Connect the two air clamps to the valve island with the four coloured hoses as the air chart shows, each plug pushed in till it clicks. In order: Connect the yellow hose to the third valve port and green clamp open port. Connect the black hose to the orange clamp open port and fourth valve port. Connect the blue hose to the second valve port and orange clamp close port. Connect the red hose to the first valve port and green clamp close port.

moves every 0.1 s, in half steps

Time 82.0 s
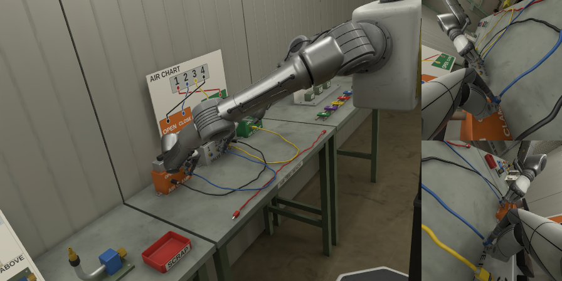C523 R485665609466591524436497423002t516537634i517561635m507549568r488546560e588569617 L448665564470591529436503424000t517460634i517436635m507451568r489453560e489578471

R493500511t502537482 L492498509t502465482
R491502511t502537482 L491500511t502465482
R491500511t502536482 L491502511t502465482i508537479
R490500513t502537482 L489500509t502465482
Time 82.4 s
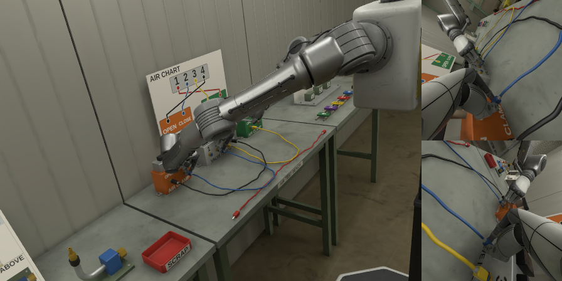C523 R484665610466591524436496423002t516537634i517561635m507549568r488546560e586569615 L447665565470591529435503424000t517460634i517436635m507451568r489453560e490580474

R489502515t502536482 L488500510t502465483
R486502514t502536483 L486500514t502465483i507537480
R486502514t505537482i508464479 L485500513t502465483
R489502512t505537482 Lt505463481i507535481
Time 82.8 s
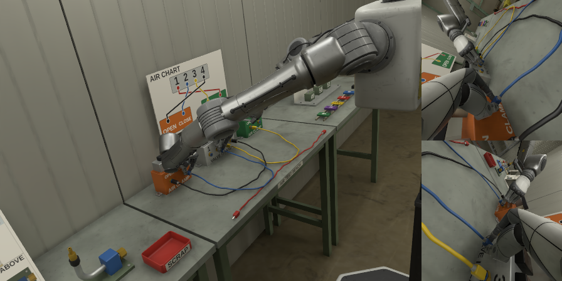C523 R483665611466591524436497423002t516536634i518560635m507549568r488546560e585570613 L445665566470591529435503424000t517460634i518436635m507451568r489453560e491581477

Rt505537482 L494500508t504463481
Rt505537482 Lt505463481
Rt505537482 Lt505463481
R495500510t505537482 L495498507t505463481
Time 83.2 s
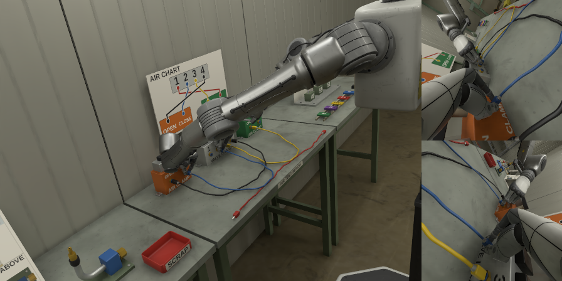C523 R483665611466591524436497423002t516536634i517560635m507549568r488546560e585570613 L445665566470591529435503424000t517460634i517436635m507451568r489453560e491581477

R500500506t505537482 L500498503t504464481
R503498503t505537482 L503496500t504463481
R506498500t505537482 L504496499t504463481
R507496499t505537482 L506496498t504463481
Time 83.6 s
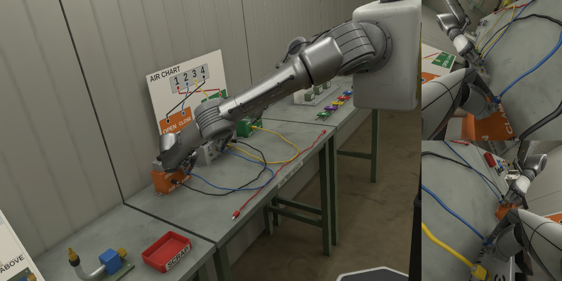C523 R483665611466591524436497423002t516537634i517561635m507549568r488546560e586569615 L446665566470591529436503424000t517460634i517436635m507451568r489453560e490580475

Rt505537482 Lt504463481
Rt505537482 Lt504463481i507536481
Rt505537482 Lt504463481
Rt505537482 Lt504463481
Rt505537482 Lt504464481
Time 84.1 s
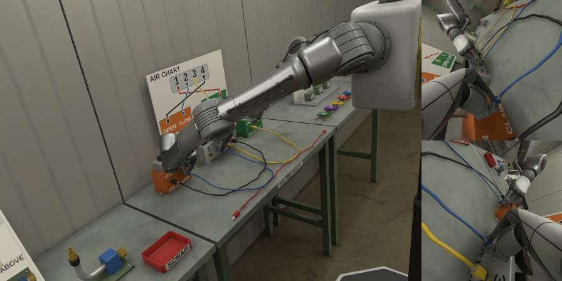C523 R483665611466591524436497423002t516537634i517561635m507549568r488546560e587569616 L446665566470591529436503423000t517460634i517436635m507451568r489453560e489579474

Rt505537482 L506496498t504464481
Rt505537482 L507496496t504464481
Rt505537482 Lt504464481
Rt505537482 Lt504464481
Rt505537482 Lt504464481
Rt505537482 Lt504464481
Rt503529488i505472486 Lt503472488i505528487
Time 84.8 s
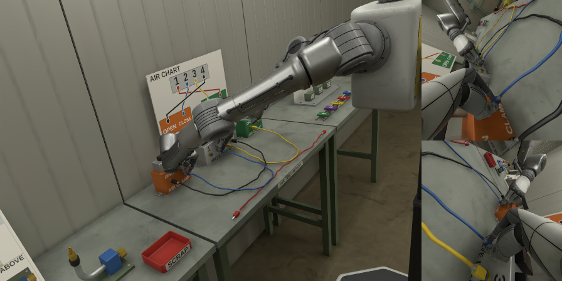C523 R483665611466591524436497423002t516537634i517561635m507549568r488546560e587569616 L446665566470591529436503423000t517460634i517435635m507451568r489453560e489579473

Rt501510497i502490496 L507494496t501490497i502510497
R506496500t500499500i499500500 L506494498t500501500i501500500
R504496499i499500500 L506492498i500499500
R504494499t500499500i500500499
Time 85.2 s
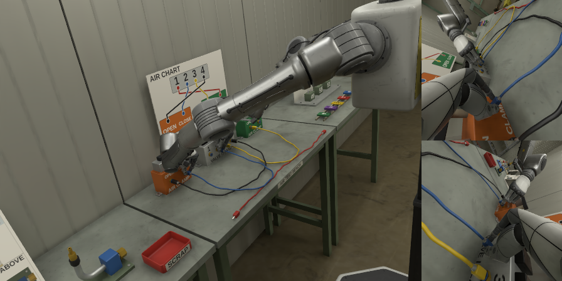C523 R483665611466591524436497423006t516534634i517563636m507549568r488546560e587569616 L446664566470591529436503423004t516462634i517433636m507451568r489453560e489579473

Ri500500499 Lt500500499i499500499
Rt500498499i500502499 Lt500502499i500498499
Rt499494500i499507500m500499503r500499503 Lt499508500i500494500m500501503r500501503
Rt499494500i499510500m500499505r500499506 Lt499509500i500492500m500501504r500501505
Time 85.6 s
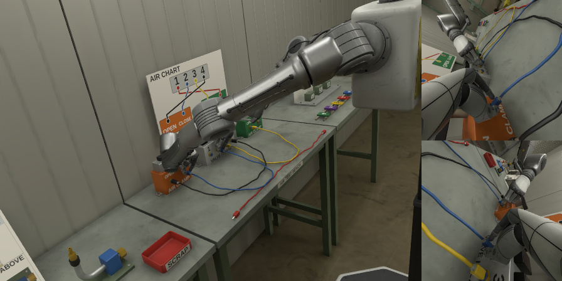C523 R483664611466591524436497423011t515531634i517568635m507548569r488546562e587568616 L446664566470591529436503423010t516467634i517429635m507452569r489454562e489579473

Rt499497501i499506501m500499508 Lt499506501i499496501m500501508r500501506
Rm499500505r501499506 Li499500500m499501508r500501506
Rt500501500m499501504r501499505 L503496500i500503500m499500506r500501505
Rm500500502r501499504 Lr500502504
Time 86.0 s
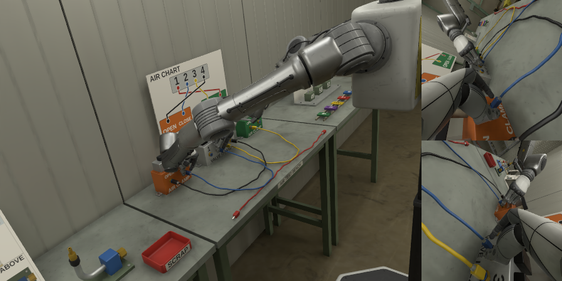C523 R483664611466591524436497423015t515529634i516572636m507548576r489544569e587568616 L446664566470591529436503424015t515471634i516427635m507453578r489455569e489579473

Rm500500502 L503498500m500500502
Rm500500502r500499501 L503498500m500500502
Rm500500502 Lm500500502r500500501
Rm500500502
R510488497500502500500m500500502 L507488496
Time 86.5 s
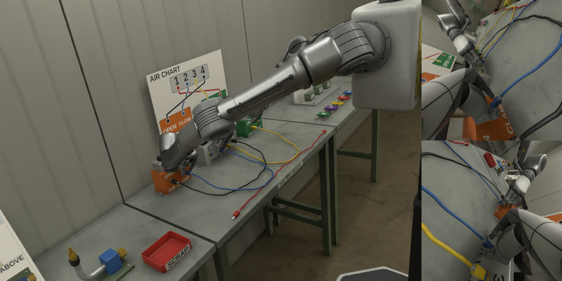C523 R483665611466591524436497423014t515529634i516572636m507547578r489543571e587568616 L446664566470591529436503424014t515471634i517428635m507453580r489457571e489579474

R515472493500504500500 L513472491500496500500
R525454489500508500500m500500501 L521454482500490500500
R541444486500512500500 L532442470500484500500
R558446490500516500500 L543444455500476500500
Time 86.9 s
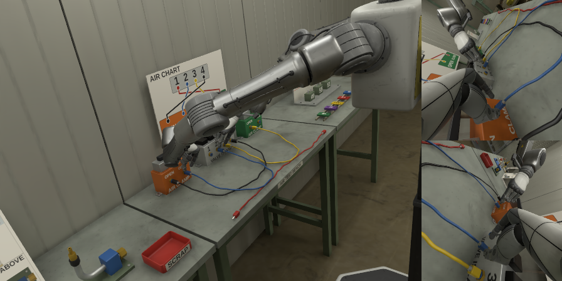C523 R486658609467591526433497426014t515529634i516572636m507547580r489543571e592562624 L448658564468591527440503420014t515471634i517428635m507453580r489456572e486570464

R571460503498520501500 L550458444501466502500
R584478515498526501500 L552474437500460500500
R593490523500528500500 L549486440502460499500
R606496528500532500500 L543492445502462499500
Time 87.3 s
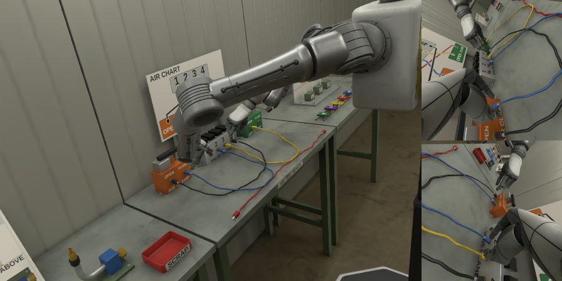C523 R504650611472591532420496440014t515529634i516572636m507547580r489543571e610562636 L459650550461591517465503406014t515471634i517428635m507453580r489456572e484557448

R617498532500536500500e602522539 L540496448500464500500
R623498537500538500500 L538496449498466501500
R625498535500538500500 L538496449498468501500
R628500536502540499500 L537496450500468500500
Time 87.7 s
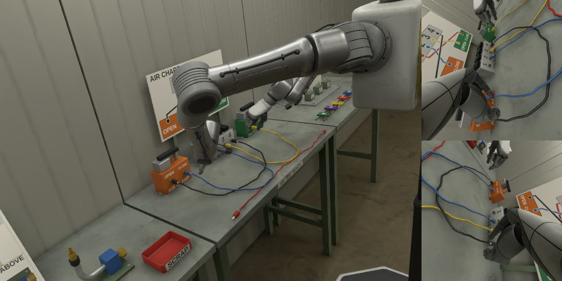C523 R529650619481591538407496464014t515529634i516572636m507547580r489543571e634567643 L466650538458590507490503401014t515471634i517428635m507453580r489456572e484547444

R625500535502540499500 L537496450500468500500
R625500535502540499500e594502509 L535496449498466501500
R625500535500538497500e592494506 L535498449498466501500
R623500537500538497500e591492502 L535496452498468501500
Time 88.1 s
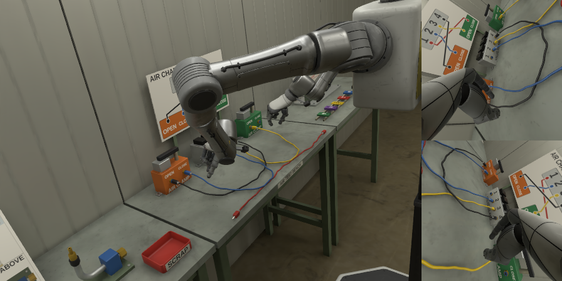C523 R555649626493591542400496491014t515529634i516572636m507547580r489543571e655567646 L473649528457590497514503401014t515471634i517428635m507453580r489456572e485545440

R625500538502540499500e591494496 L535496452498468501500
R626500537502540499500e586488493 L535496452498468501500
R626500537502540499500e583482490 L535498449498466501500
R622500535502538499500e579478488 L535498449498466501500
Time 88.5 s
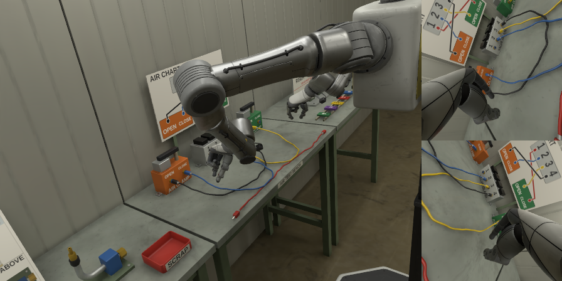C523 R581648634504590543402496519014t515529634i516572636m507547580r489543571e675564644 L480649517459590487537503407014t515471634i517428635m507453580r489456572e486547437

R619500535502538499500e574476485 L535498449498466501500
R607504533500536497500e562476486 L535500446500462500500
R589508527500530497500e549482487 L539502443501460502500
R569516520500526497500e533494490 L535512446498460501500
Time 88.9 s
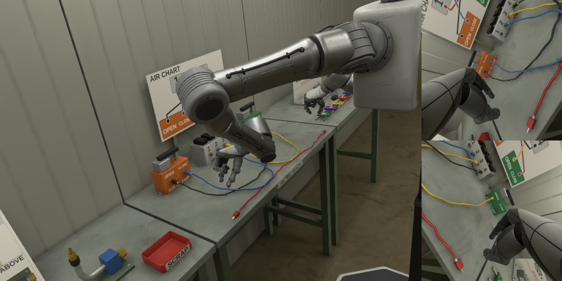C523 R604648641515590540410496543014t515529634i516572636m507547580r489543571e689559641 L488649505464590477561504421014t515471634i517428635m507453580r489456572e487551434

R555524516502526499500e516504494 L530522456498462501500
R539538512502524499500 L521536469498466501500
R521550506502522499500 L511550485498470501500
R507552502502518499500 L505554496498478501500
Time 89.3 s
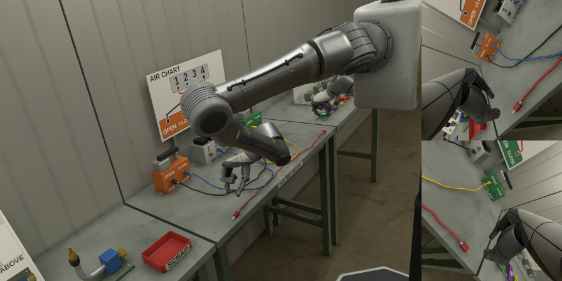C523 R612656644522590537418496558014t515529634i516572636m507547580r489543571e691563640 L493656498471590468579504438014t515471634i517428635m507453580r489456572e487561437

R502544499500514500500 L502546499498484501500e501540528
R500530497500510500500 L500528500500490500500e501524520
L502512499e500510513
hold
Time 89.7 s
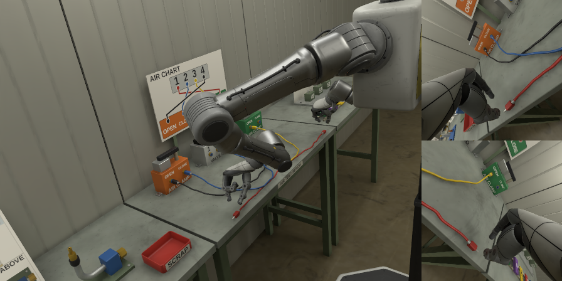C523 R612663644525590536423496564014t515529634i516572636m507547580r489543571e688570639 L493663498473590465583503445014t515471634i517428635m507453580r489456572e487567441

R503498497
hold
hold
hold
hold
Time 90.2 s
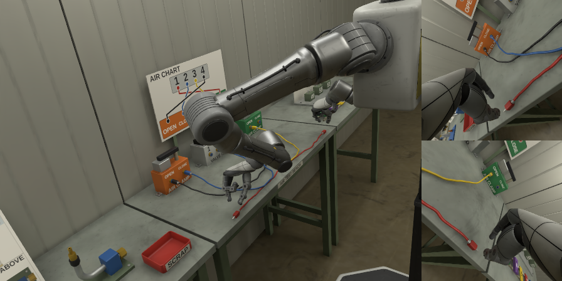C523 R613663644525590536423496564014t515529634i516572636m507547580r489543571e688570639 L493663498473590465583503445014t515471634i517428635m507453580r489456572e487567441

hold
R500498497
R497498497 L500500497
hold
L499500498
hold
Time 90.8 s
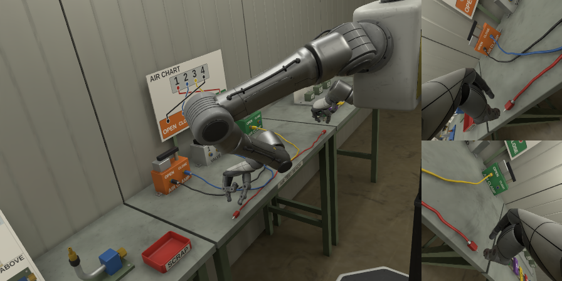C523 R612663643525590536423496564014t515529634i516572636m507547580r489543571e688570639 L493663497473590465583503445014t515471634i517428635m507453580r489456572e487567441

hold
R502512499500502500500 L500510497500498500500
R500524497 L499524496500496500500
R502534496500504500500 L499534496501496502500
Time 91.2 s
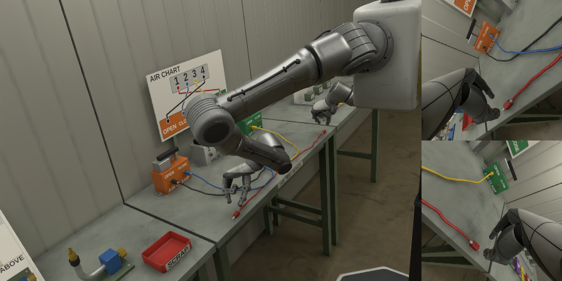C523 R612666643525590535424496564014t515529634i516572636m507547580r489543571e687572639 L492666497474590465584503446014t515471634i517428635m507453580r489456572e488568441

R502538496500506500500 L499538496501496502500
R502538496 L500536497
R500530497e485520497 L500530497e503518513
R500522497500500500500 L503524497500500500500
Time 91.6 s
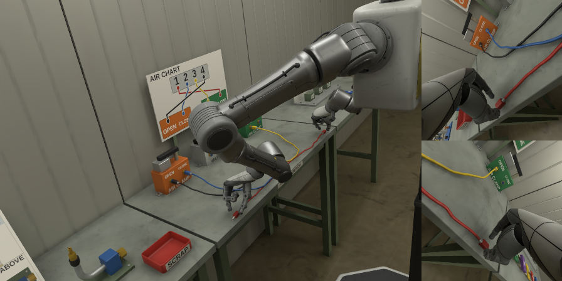C523 R612673643526590535425496566014t515529634i516572636m507547580r489543571e685578637 L492673497474590465585504448014t515471634i517428635m507453580r489456572e489574443

R502516499 L502516499
L502508499
hold
hold
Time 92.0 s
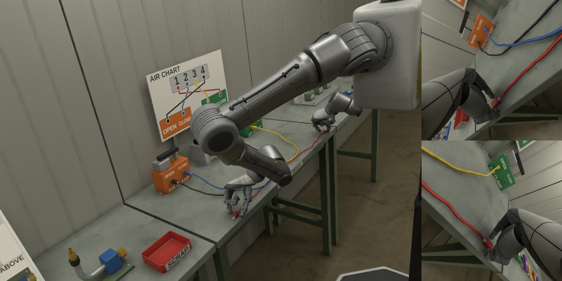C523 R612675643526590535425496566014t515529634i516572636m507547580r489543571e684579637 L492676497474590464585504448014t515471634i517428635m507453580r489456572e489575444

hold
Rt500503500i500495499 Lt501496500i500503500
Rt501504500i501493499 Lt501494500i500504500
Ri501494500 Li500504500
Rt500504500i500496500 Lt501495500i500505500
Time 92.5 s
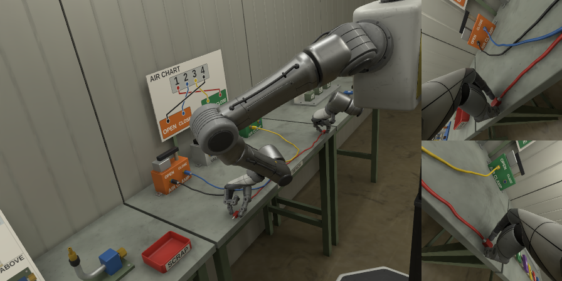C523 R612675643526590535425496566008t516533634i517566635m507547580r489543571e684579637 L492675497474590465585504448007t516466634i517432635m507453580r489456572e489575444

Ri500496500 Lt501495500i500505500
Rt500503500i500495500 Lt501495500i500505500
Rt500499500i500499500 Lt500499499i500502499
Rt501514496i502487495m500500499r500500499 Lt501485495i502515495m500500498r500500498
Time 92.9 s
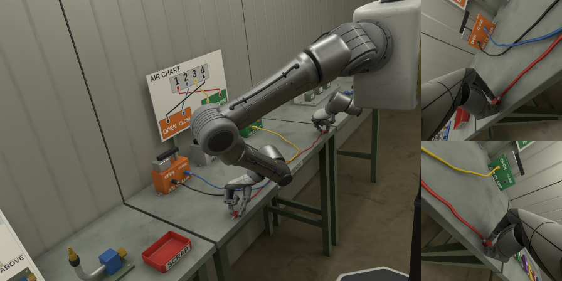C523 R612675643526590535425496566005t516534634i517563636m507547580r489543571e684579637 L492675497474590465585504448003t516463635i517435636m507453580r489456572e489575444

R502500499t503528489i505474487m500500496r500500497 Lt503471487i505528487m500500496r500500497
Rt505538482i507466481 Lt505462481i508536481r500500497
Rt505537482m500500497r500500497 Lt504463482i507535481m500500497r500500497
Rt505537482m500500497r500500497 Lt504464482m500500497r500500497
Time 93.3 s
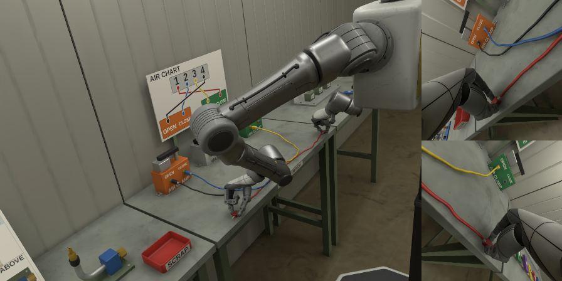C523 R612676643526590535425496566001t516537634i518561635m507548576r490543568e684579637 L492675497474590465585504448000t517461634i517437635m507453576r489456568e489575444

Rt505536482m500500497r500500497 Lt504464482m500500497r500500497
Rt505536482i507466481m500500497r500500497 Lt504464482m500500497r500500497
Rt505536482m500500497r500501497 Lt504464482m500500497r500499497
R502488496t504536483m500500497r500501497 L502488499500502500500t504464482m500500497r500499497
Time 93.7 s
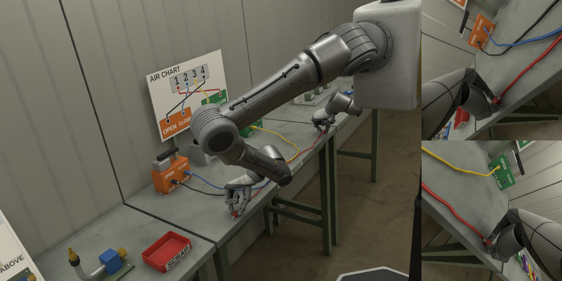C523 R612676643526590535425496566001t516537633i517561635m507548573r490544564e684579637 L492675497474590465585504448000t517461634i517437635m507452573r489456564e489575444

R502470496500496500500t504536483m500500497 L504470499500506500500t504464482m500500497r500499497
R506446495500494500500t504536483m500500497r500501498 L507448496500510500500t504464482m500500497r500499498
R509424492500490500500t504536483m500501497 L511426491500516500500t504464482m500499497r500499498e489442475
R520416480500484500500t504536483r499501499 L523416481500526500500t504464482i507536480r500499499
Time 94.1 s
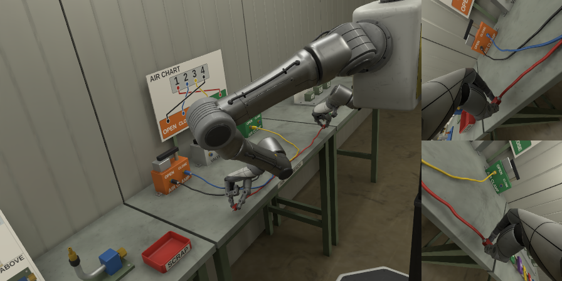C523 R613665642525590536422497563001t516537634i517561635m507548569r489545561e688572638 L493666496472590467581504442000t517461634i517437635m507452569r489455561e488568440

R538424465500474500500t504536483r499502499 L541422468500536500500t504464482r500499499
R550446454500466500500t504536483e553430491 L556446460500540500500t504464482
R549472453500460500500t504536483 L561474464502542499500t504464482e523484431
R527492469499458498500t504536483 L551494486499544498500t504464482e520498446
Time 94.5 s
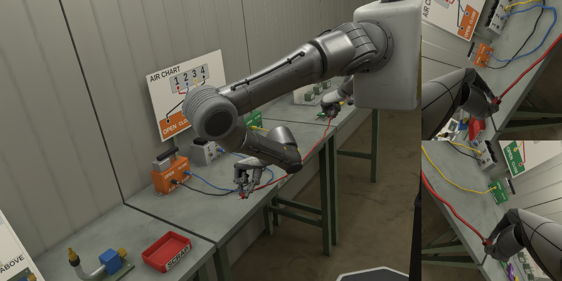C523 R621654634516590541410496544002t516537634i517561635m507549568r489547560e699558637 L503654490464590476562504422001t517461634i518437635m507451568r489454560e490559427

R495500494499456498500t504536483 L531500518499542498500t504464482e512502474
R462502517497456500500t504536483 L511502553500540497500t504464482e500500503
R441502532497458500500t504536483 L495502583500538497500t504464482e486496533
R433502539497458500500t504536483 L489502604502540499500t504464482e476492558
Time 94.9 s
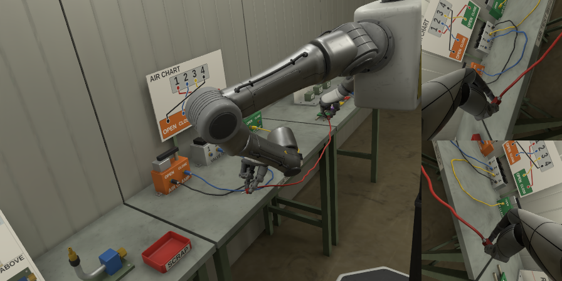C523 R615654636504590544401497514002t516537634i517561635m507549568r489547560e699553637 L506654500459590486537503407001t517461634i518437635m507451568r489454560e490560427

R430500541498458501500t504536483 L484500616502544499500t504464482e473486570
R430498541498460501500t504536483 L485498621502546499500t504464482e476486573
R432496540498462501500t504536483 L483496622502546499500t504464482e478484576
R432496540498462501500t504536483 L482496623502546499500t504464482e481482579
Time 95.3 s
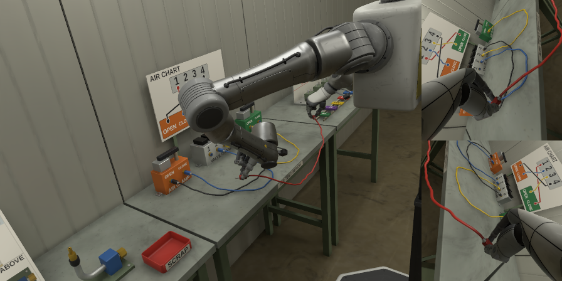C523 R599654645492590542401497486002t516537634i517561635m507549568r489547560e693552640 L503654526456590500506503400001t517461634i518437635m507451568r489454560e485557442

R429498540498460501500t504536483 L480498625502546499500t504464482e484482582
R430498541498462501500t504536483 L482498623500544497500t504464482
R430498541498462501500t504536483 L482498623500544497500t504464482
R429498540500460500500t504536483 L480496622502544499500t504464482
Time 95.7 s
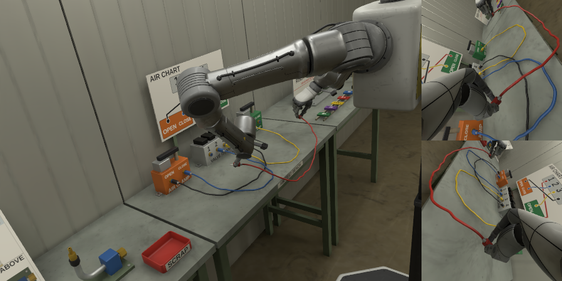C523 R584654653480590538409497459002t516537634i517561635m507549568r489547560e686557643 L498654553459590513474502403001t517461634i518437635m507451568r489454560e482554460

R427498541500460500500t504536483 L481496613502542499500t504464482
R426496542498462501500t504536483 L480496603502538499500t504464482
R427496541498464501500t504536483 L480498591503534497500t504464482
R432496540500466500500t504536483 L478498576502528499500t504464482
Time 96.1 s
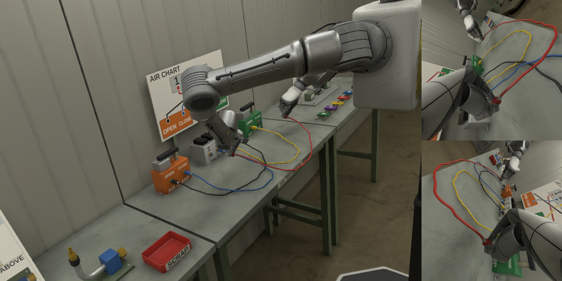C523 R568654662470591530424496435002t516537634i517561635m507549568r489547560e672567644 L495654576465590524448503414001t517461634i518437635m507451568r489454560e483557474

R437496538500472500500t504536483 L474500565502522499500t504464482
R448498531500480500500t504536483 L472498553502518499500t504464482
R460498524502488499500t504536483 L476500536502514499500t504464482
R476496515502494499500t504536483 L484498521t504464482
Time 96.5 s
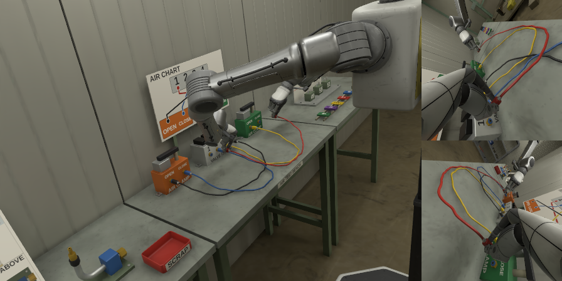C523 R557655670466591524436496423002t516537634i517561635m507549568r489547560e657572644 L489654588470591529437504423001t517461634i518437635m507451568r489454560e485561482

R491496505t504536483 L494498508t504465482
Rt504536483 Lt504465482
Rt504536483 Lt504465482
Rt504536483 Lt504465483
